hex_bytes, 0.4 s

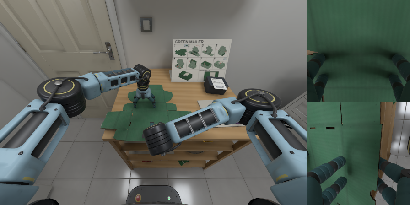R 10 466 224, 0 88 47, 0 47 -88, 41, tips 19 -28 132, 19 29 131, -19 29 131, -19 -28 131. L -57 487 439, 0 100 0, 100 0 0, 104, tips 19 60 131, 19 -60 131, -19 -60 131, -19 60 131. Base. Head 0 47. Camera 503, 0 73 68, 100 0 0

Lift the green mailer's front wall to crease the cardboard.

7FA5F76888147F87FDA748008008008007F28048007F07FD8008008007FF8037FC80080080016980080080080080080080080C8008007F07F8800800800800800
